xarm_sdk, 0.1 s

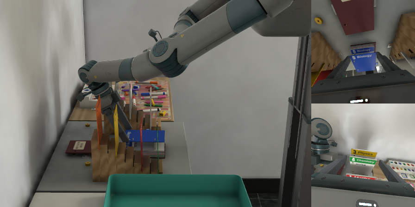R 601 -189 244, 88 -1 -48, -1 -100 0, 128. L 564 4 76, -47 2 -88, -4 -100 0, 104. Base. Camera 477 1567 760, -1 -94 -34, -100 1 1
right.set_servo_cartesian([601.2, -189.4, 244.2, 179.9, -61.5, -0.3])
right.set_gripper_position(849)
left.set_servo_cartesian([563.9, 4.4, 75.8, -179.7, 28.4, -2.2])
left.set_gripper_position(689)
base.move(0.0, 0.0, 0.0)

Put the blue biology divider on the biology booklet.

right.set_servo_cartesian([601.4, -189.3, 244.1, 179.9, -61.5, -0.3])
left.set_servo_cartesian([563.5, 5.4, 73.5, -179.8, 28.3, -2.3])
left.set_gripper_position(636)
